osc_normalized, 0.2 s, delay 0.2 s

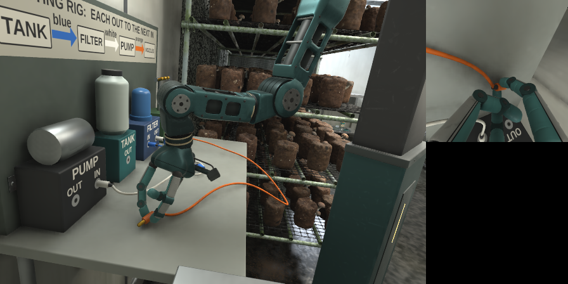R 177 409 22, -10 47 -88, -19 86 48, 23, tips 0 30 106, 12 7 154, -13 7 155. Base. Camera -246 669 333, 69 -67 -28, -68 -73 9

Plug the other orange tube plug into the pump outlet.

[0.019, 0.096, 0.084, 0.052, 0.004, -0.196, 0.89, 0.000, 0.000, 0.000, 0.000, 0.000, 0.000, 0.000, 0.000, 0.000, 0.000, 0.000, 0.000]
